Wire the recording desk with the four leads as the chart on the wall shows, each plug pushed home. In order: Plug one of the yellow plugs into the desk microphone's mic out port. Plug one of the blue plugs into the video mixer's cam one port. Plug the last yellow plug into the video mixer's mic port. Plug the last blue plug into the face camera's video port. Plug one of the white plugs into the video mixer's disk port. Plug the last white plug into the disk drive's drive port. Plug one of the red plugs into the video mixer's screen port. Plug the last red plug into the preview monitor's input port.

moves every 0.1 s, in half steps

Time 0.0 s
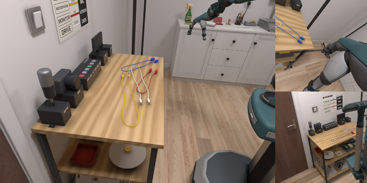C533 R591570514499600500446500584096t515488623i521606624m504606625e657501419

hold
Rm500498500
Ri498500500m500481499
Ri496500500m500456485
Ri495500500m501444462
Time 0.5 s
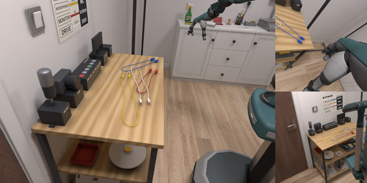C533 R591570514499600500446500584087t515488623i519605624m504575619e657501419

Ri496500500m502457456
Rm502480467
hold
Rm501498493
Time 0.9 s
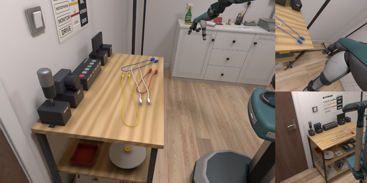C533 R591570514499600500446500584072t515488623i516605624m506543579e657501419

Rt500501501i500498501m500500495
R511504505499504502500t500511501i500483501
R527512513499510502500t500512501i500484501
R551524524499520504500t500513501i500487500
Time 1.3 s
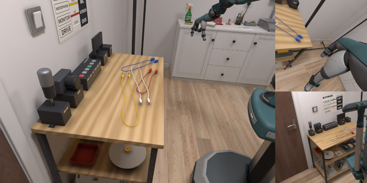C533 R595572516498600499451500587055t515496624i516590625m506544574e657501419

R573534534500528507500t500509501i500489500
R592540542499534509500i500487500
R606544547498540511500t500503498i500487500
R615548548498542511500t500507499i500488500
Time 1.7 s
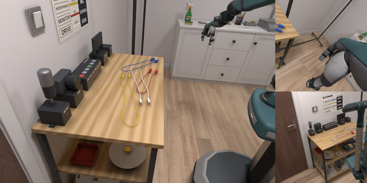C533 R613581524490600499476499597040t515505625i516576625m506544574e659501419

R620550544501542510500t500510500i500495500
R623552536501542510500t500511500i500496500
R626550531501542510500t500511500
R618546526501540510500t500510500
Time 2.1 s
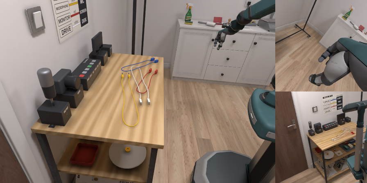C533 R637592531483598503506498600025t515517625i516571625m506544574e660501423

R606542521502536508500t500502499i500495499
R584532515501526506500t500511498i501485497m500500498
R562520512502518504500t500504499i500497499m501500500
R539512507502510501500t501513498i501491498m500500498
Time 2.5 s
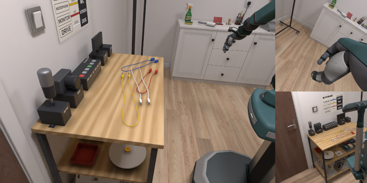C533 R651597535479597507524498597013t515525623i516563624m507543573e662502426

Rt500498501i499509502m500500501
R507502500
R503500499500500500500
R503500499
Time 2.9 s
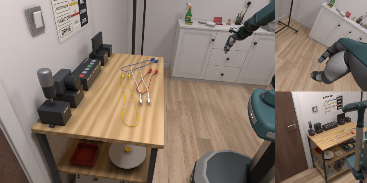C533 R653598535479598507525498597018t515524624i515570626m506543574e662502427

B501500502
B503500508
B506500518
B509500527
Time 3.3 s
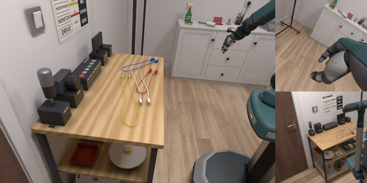C533 R647598534479598507521498598019t515523624i515570626m506544574e661502427

R497500501 B512500535
B515501543
B518501551
B520501557
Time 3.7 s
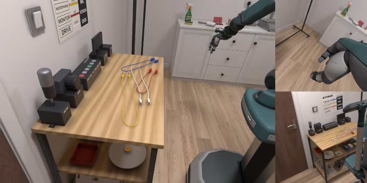C533 R623598532478598504508498600019t515523624i515570626m506544574e652502427

B522501563
R498500499 B524502569
B526502574
B528502577
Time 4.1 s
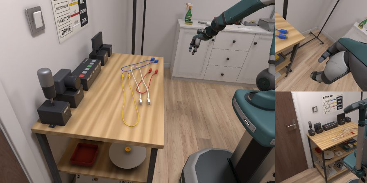C533 R588598521478598499487498599019t515523624i515570626m506544574e638502425

B529502580
B529502583
B529502584
B530502584
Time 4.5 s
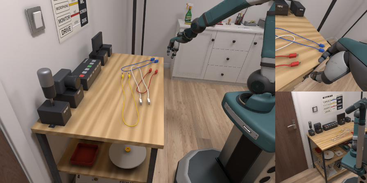C533 R550598499479598494463498593019t515523624i515570626m506544574e623502418

B530502583
B529502582
B527502580
B526502575
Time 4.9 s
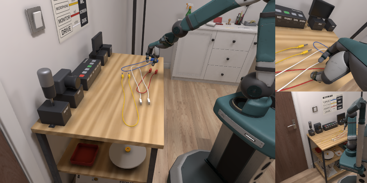C533 R519598469481598489442498581019t515523624i515570626m506544574e609502408

B525502570
B523502565
B521502560
B519502553
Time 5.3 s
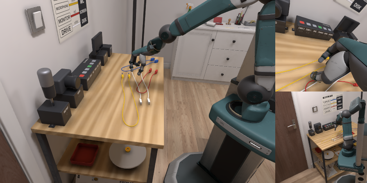C533 R501598441483598485427498569019t515523624i515570626m506544574e600502398

R500500500 B517501545
B514501537
B510501529
B507501522
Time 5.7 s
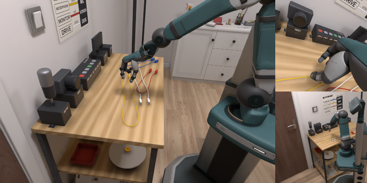C533 R493598425485598484421498561019t515523624i515570626m506544574e595502391

R502500501 B504501513
R501500503
hold
hold
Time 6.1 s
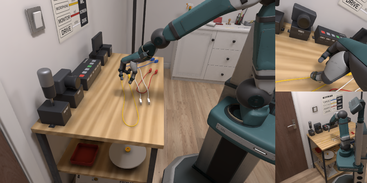C533 R492598423485598484420498560019t515523624i515570626m506544574e595502390

hold
R499506519508494498500t500501500i500499500 B500500500
R501514542519486496500
R499524567532476495500
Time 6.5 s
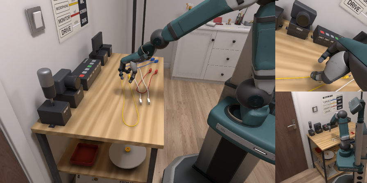C533 R492600429488599492416494554018t515524624i515570626m506543574e593502391

R500530587543468493500
R500536601550464490500
R502540609555462486500
R501542614559460484500
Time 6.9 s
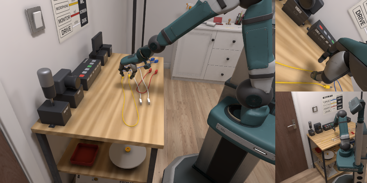C533 R492608451494596526404487525017t515524624i515569626m506543574e585505398

R502542612558462481500
R505540604554466481500
R504534592547472483500
R503524567535478487500
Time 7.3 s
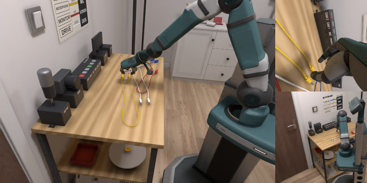C533 R492615473496582558400496498017t515524624i515569626m506543574e577511407

R503516545526486491500
R503508524
hold
hold
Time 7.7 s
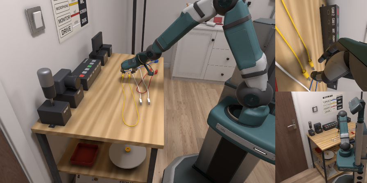C533 R492617477495577564400499494017t515524624i515569626m506543574e574513410

hold
R486508510
R472518520
R462528528
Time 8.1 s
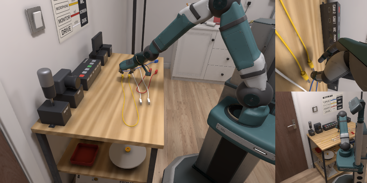C533 R488619480496577564400499494017t515524624i515569626m506543574e572515412

R461530529
R470532523
R483534518
R492532512
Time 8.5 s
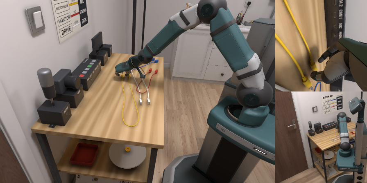C533 R483626485496577564400499494017t515524624i515569626m506543574e565521418

R497526508
R501516503500500500500
hold
Rt501500500i500499500
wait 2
R502506501t502500501
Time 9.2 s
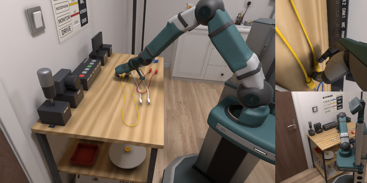C533 R483628485495577564400499494017t514525624i515569625m506543574e564523419

R502502501t502504501i501494500
hold
Rt501506500i500494500
Rt501507500i500494500
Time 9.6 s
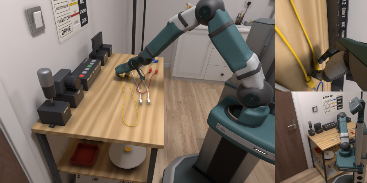C533 R483628486496577564400499494011t514528625i515565626m506543574e564523419

Rt501507500i500494500
Rt501506500i501493500
Rt501507499i501492499
R500504500t501507499i501491499
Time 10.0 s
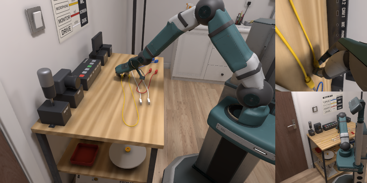C533 R483628486496577564400499494002t515535625i515561627m506543574e564523419

Rt501502499i501494499
Rt501506498i502491497m500500499
Rt501511496i502487495m500500497
Rt502514495i503485494
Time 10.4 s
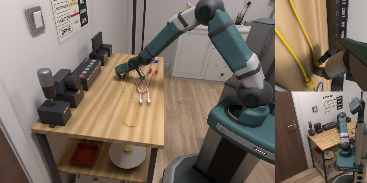C533 R483628486496577564400499494001t515535624i516559626m506544572e564523419

R501502498m500500497
Rm500500497
Rt501512496i502486495m500500497
Rm500500497
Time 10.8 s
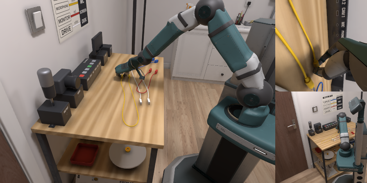C533 R483628486496577564400499494001t515536624i516559626m506544569e564523419

hold
Rm500500497
R503496499t501514496i502485495m500500497
R503484499m500500497
R500472500t501512496i502487496m500500497
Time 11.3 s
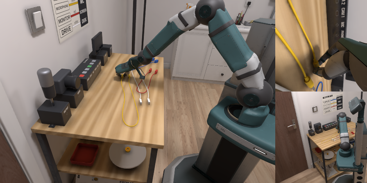C533 R483626486496577564400500494001t515535624i516559626m507544565e565522418

R500462500t501508497i502491497m500501498
R500464500t500507498i501492498
R500470500m500500501
R500478500
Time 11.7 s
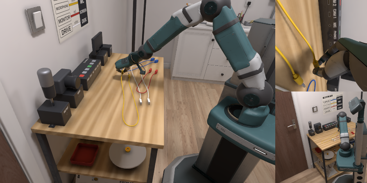C533 R483619486496577564400499494002t515535624i516559626m507545563e567519416

Rt501508498
R500496500
hold
hold
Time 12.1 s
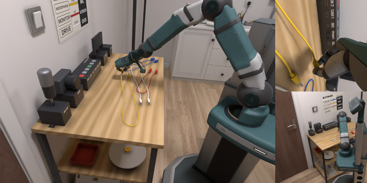C533 R483618485496577564400500494002t515535625i516559626m507544564e568519416

hold
R498500496490506501500
R496498492479516503500
R496496488465526506500
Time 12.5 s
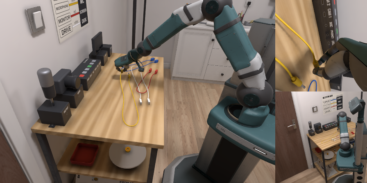C533 R483618484499583556400498502002t515535625i516559626m507544564e568519416

R495496482456534504500
R493498478450540503500
R493498478450544503500
R494498479451548501500
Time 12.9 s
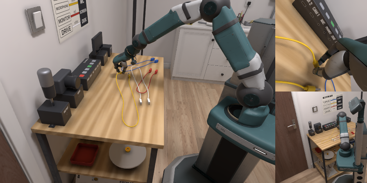C533 R482618479509597522405501533002t515535625i516559626m507544564e567520416

R494498479452550499500
R493500478456552497500
R494500479457552496500
R496502478461554493500
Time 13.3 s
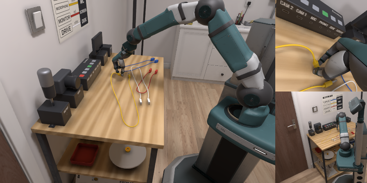C533 R481618473513598485425519563002t515535625i516559626m507544564e564523418

R496500478462556492500
R496502478465558491500m500500501
R497502476467560488500
R497502476470558487500
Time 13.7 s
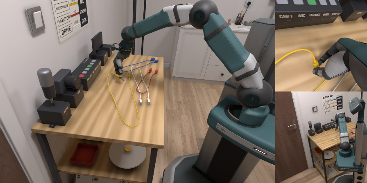C533 R480618466507590456459542581002t515535625i516559626m507544565e560527420

R495502475472560484500
R496502473476560482500
R499502473478560478500
R499502473481562478500
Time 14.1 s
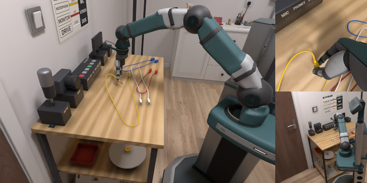C533 R479618460495581441503559581002t515535625i516559626m507544565e556531421

R497502472483562474500
R497500469487560472500
R497500469491560470500
R495500468495560468500t501509497i502490496m500500499
